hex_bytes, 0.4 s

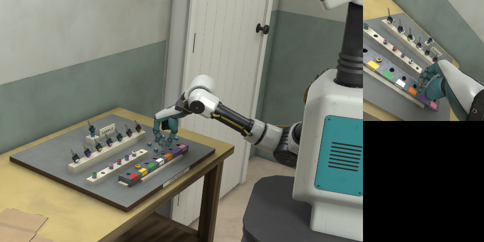R 7 683 1503, 0 100 0, -88 0 48, 6, tips 15 35 124, 24 56 125, 6 56 125, -10 42 60, -21 40 54. Base. Camera 773, 3 38 93, 100 -9 0

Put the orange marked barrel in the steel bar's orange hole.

7FB803839800800800FFF800800800800800800800800800800800800800800800800800800
